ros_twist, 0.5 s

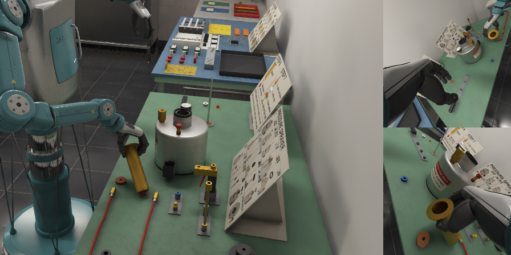R 404 -168 108, 0 0 -100, 85 53 0, 38, tips 15 20 124, 24 73 125, 7 72 125. L 332 334 388, 0 0 -100, -86 51 0, 40, tips 15 -19 125, 24 -74 125, 6 -74 125. Base. Camera 678 -1330 868, -5 88 -48, 99 10 6

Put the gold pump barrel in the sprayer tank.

right_twist: {linear: {x: 0.016, y: -0.028, z: 0.088}, angular: {x: 0.72, y: 0.45, z: 0.01}}
right_gripper: {position: 0.023}
right_thumb: {thumb_x: 0.000, thumb_y: 0.000, thumb_z: 0.000}
right_index: {index_x: 0.000, index_y: 0.000, index_z: 0.000}
right_middle: {middle_x: 0.000, middle_y: 0.000, middle_z: 0.000}
left_twist: {linear: {x: 0.000, y: 0.000, z: 0.000}, angular: {x: 0.00, y: 0.00, z: 0.00}}
left_gripper: {position: 0.040}
left_thumb: {thumb_x: 0.000, thumb_y: 0.000, thumb_z: 0.000}
left_index: {index_x: 0.000, index_y: 0.000, index_z: 0.000}
left_middle: {middle_x: 0.000, middle_y: 0.000, middle_z: 0.000}
cmd_vel: {linear: {x: 0.000, y: 0.000}, angular: {z: 0.000}}
